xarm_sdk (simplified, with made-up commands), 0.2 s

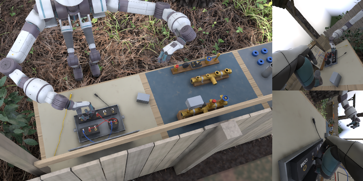R 904 -60 51, 67 30 -68, -44 90 -4, 0, tips 25 43 133, 28 68 136, 9 56 79. L 744 487 291, 32 -38 -86, -35 80 -49, 13, tips 24 -35 133, 26 -81 135, 8 -54 93. Base. Camera 1549 -33 1701, -41 18 -89, 29 96 6
right.set_servo_cartesian([904.4, -59.8, 50.9, -176.6, 47.2, -151.6])
right.set_gripper_position(0)
right.move_thumb(24.5, 43.1, 133.4)
right.move_index(27.7, 68.2, 136.1)
right.move_middle(8.8, 55.7, 78.6)
left.set_servo_cartesian([744.0, 487.1, 291.0, -150.7, 7.2, -152.3])
left.set_gripper_position(90)
left.move_thumb(23.9, -34.8, 133.2)
left.move_index(26.0, -81.2, 134.8)
left.move_middle(8.2, -54.4, 92.6)
base.move(0.0, 0.0, 0.0)

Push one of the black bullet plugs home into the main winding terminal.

right.set_servo_cartesian([901.6, -61.4, 49.9, -176.6, 47.2, -151.6])
right.set_gripper_position(4)
right.move_thumb(25.8, 50.7, 130.2)
right.move_index(29.4, 58.9, 130.6)
right.move_middle(8.8, 55.8, 78.5)
left.set_servo_cartesian([744.1, 486.8, 291.0, -150.7, 7.2, -152.3])
left.set_gripper_position(92)
left.move_thumb(24.5, -34.4, 133.1)
left.move_index(26.0, -81.1, 134.8)
left.move_middle(8.0, -54.4, 92.4)
